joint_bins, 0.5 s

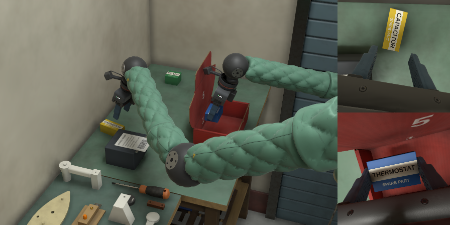R joints 18 40 -30 115 37 -89 25, 697 -272 920, 31 7 -95, 24 -97 0, 74. L joints 51 -1 -46 59 21 -83 41, 982 -90 911, 33 1 -95, 3 -100 0, 54. Torso joints 854. Camera -7 1067 1902, 47 -69 -55, -83 -56 0

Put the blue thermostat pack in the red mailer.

122 119 119 102 115 154 120 167 128 128 128 128 128 128 128 125 128
